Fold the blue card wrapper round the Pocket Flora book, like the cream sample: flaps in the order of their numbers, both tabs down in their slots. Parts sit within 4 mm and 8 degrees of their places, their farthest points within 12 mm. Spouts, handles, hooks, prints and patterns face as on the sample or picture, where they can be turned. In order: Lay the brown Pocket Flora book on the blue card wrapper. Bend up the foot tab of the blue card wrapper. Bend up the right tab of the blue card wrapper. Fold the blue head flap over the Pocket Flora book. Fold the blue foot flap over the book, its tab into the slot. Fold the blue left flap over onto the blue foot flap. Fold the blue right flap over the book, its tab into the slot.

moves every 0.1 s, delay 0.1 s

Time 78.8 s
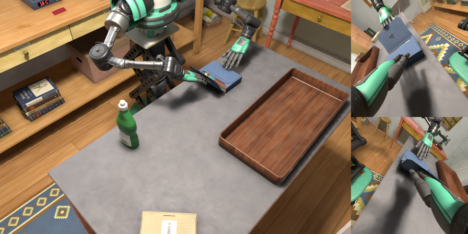C548 R511740509499600500580500560029t556604574i527644597m504653602r482645597l460622585e416704518 L578748574500600499563501578029t555396575i527357597m504349605r483355597l460377585e574716670

R523503521500498499500
R521504520m500501499 Lm500500497
R518506517 Lm500502500
R514508514 Lm500501500
R510508510
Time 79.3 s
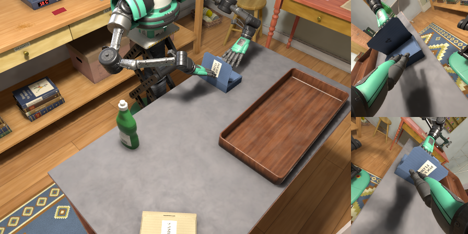C548 R522741520500600500579500562030t556604574i527644597m504654602r482645597l460622585e425708517 L578748574501600500563500578030t555396575i527357597m504348600r483355597l460377585e574716670

R506507507 Lm500500501
hold
R501503501 Lm500501502
hold
Lm500501502
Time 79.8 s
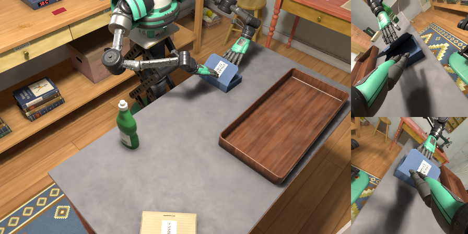C548 R525744523500600501579500562029t556604574i527644597m504653602r482645597l460622585e427709518 L578748574501600500563500578030t555396575i527357597m504347601r483355597l460377585e574716670

R500501500
Rm500501498 Lm501501502
Lm501501502
hold
Rm501500500 Lm500502503
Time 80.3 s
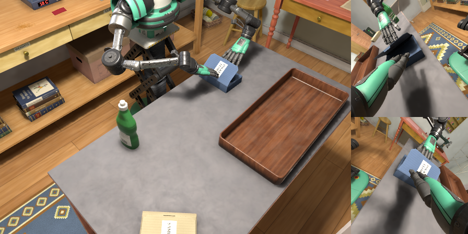C548 R525744523500600501579500562029t556604574i527644597m504653602r482645597l460622585e427710518 L578748574501600499563500578030t555396575i527357597m504348602r483355597l460377585e574716670

Rm501501499 Lm500501502
hold
Rm500501500 Lm500499500
R501503501m500500501
R501505501m501500500 Lm500499499
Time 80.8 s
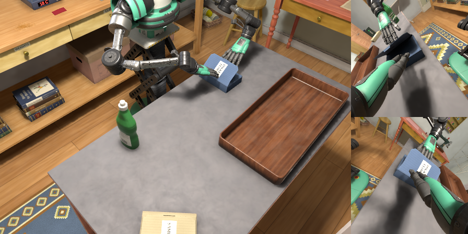C548 R525744523500600501579500562030t556604574i527644597m504654602r482645597l460622585e427709518 L578748574500600499563500578030t555396575i527357597m504347603r483355597l460377585e574716670

R501506501m500499500
R501506501m500500499 Lm501499499
hold
Rm500499501 L500501500
Lm500501501
